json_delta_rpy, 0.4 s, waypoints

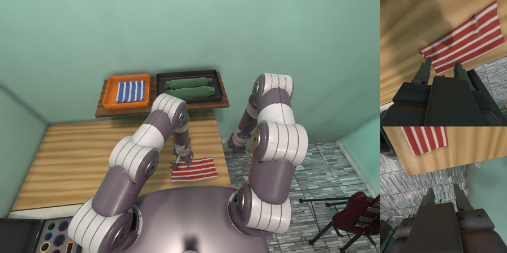R 377 -280 913, 4 -1 -100, 100 0 4, 50. L 369 -9 864, 0 0 -100, -66 -75 0, 57. Base. Head -6 56. Camera 14 -9 1731, 55 -6 -83, -10 -99 0

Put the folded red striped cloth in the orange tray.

{"right": {"position": {"x": 0.0, "y": 0.4, "z": 0.1}, "rotation": {"roll": -0.1, "pitch": 0.0, "yaw": 0.0}}, "left": {"position": {"x": -14.1, "y": -34.9, "z": -20.8}, "rotation": {"roll": 0.4, "pitch": -0.1, "yaw": 27.4}}, "base": {"forward": -0.2, "left": 0.0, "turn_left": 0.0}, "head": {"pan": 0.1, "tilt": 0.0}}
